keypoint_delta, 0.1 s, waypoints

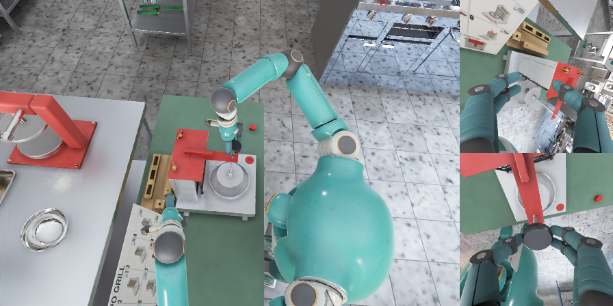R 57 787 460, 20 98 -5, 23 0 97, 40, tips 0 -28 144, 12 29 146, -12 29 146. L -139 819 240, -13 77 63, -16 -64 75, 50, tips 0 34 146, 12 -33 147, -12 -33 147. Base. Camera 1174, 5 88 48, 100 -5 0

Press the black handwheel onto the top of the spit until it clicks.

R499502499504500516497499487t500543477i500464485m500463485 L500501500501503497499497504t500501500i500499500m500500500 B500500500
